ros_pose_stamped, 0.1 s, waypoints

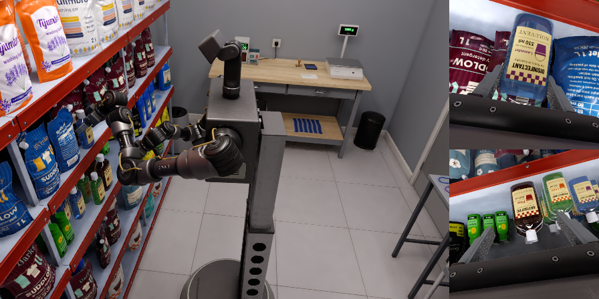R 521 -186 194, 71 -6 -70, 9 100 0, 107. L 664 -88 430, 76 -6 -65, 7 100 0, 71. Base. Camera 79 1101 1154, -1 -83 -56, -100 -1 4
right_pose: {position: {x: 0.5212, y: -0.1859, z: 0.1939}, orientation: {x: 0.041, y: 0.922, z: -0.016, w: 0.385}}
right_gripper: {position: 0.1066}
left_pose: {position: {x: 0.6639, y: -0.0881, z: 0.4295}, orientation: {x: 0.033, y: 0.907, z: -0.018, w: 0.421}}
left_gripper: {position: 0.0710}
base: {forward: 0.0000, left: 0.0000, turn_left: 0.000}

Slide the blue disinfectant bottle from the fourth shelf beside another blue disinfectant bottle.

right_pose: {position: {x: 0.5216, y: -0.1853, z: 0.1931}, orientation: {x: 0.039, y: 0.922, z: -0.016, w: 0.385}}
left_pose: {position: {x: 0.6539, y: -0.0882, z: 0.4395}, orientation: {x: 0.032, y: 0.906, z: -0.019, w: 0.421}}
left_gripper: {position: 0.0610}
base: {forward: 0.0002, left: 0.0000, turn_left: 0.000}
